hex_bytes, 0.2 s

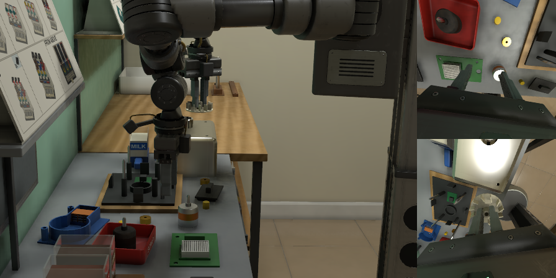R -19 353 1693, 0 100 0, 85 0 52, 14. L -78 460 1320, 0 100 0, 11 0 99, 62. Base. Camera 1333, 0 26 97, 100 -2 0

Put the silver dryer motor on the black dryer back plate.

800800800800800800EDE70297486D8008008006F6800800800
